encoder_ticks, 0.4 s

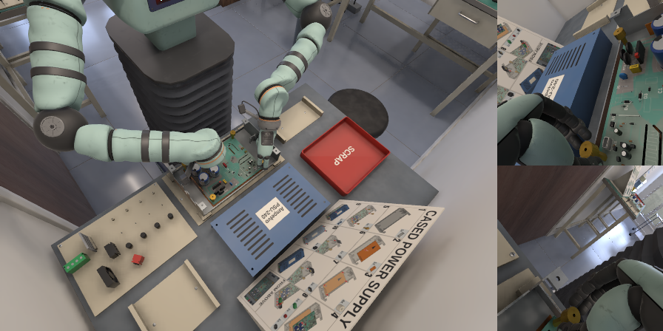R joints 46 44 -61 95 136 -134 -81, 332 -213 50, 0 0 -100, -99 -14 0, 20, tips 13 23 104, 18 55 105, 3 55 105. L joints 59 27 -76 90 50 -59 63, 467 -28 50, 0 -1 -100, -78 63 -1, 20, tips 13 -23 104, 18 -56 105, 3 -55 105. Torso joints 323. Base. Camera 699 -352 731, -31 37 -88, 65 75 8
2573,2553,1349,3124,3601,522,1124,20,13,23,104,18,55,105,3,55,105,2717,2360,1182,3069,2615,1381,2768,20,13,-23,104,18,-56,105,3,-55,105,323,0,0,2048

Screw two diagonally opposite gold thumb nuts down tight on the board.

2569,2554,1351,3124,3599,527,1126,8,13,28,104,18,48,105,3,48,105,2723,2360,1175,3058,2623,1402,2733,9,13,-28,104,18,-50,105,3,-48,106,323,0,0,2048
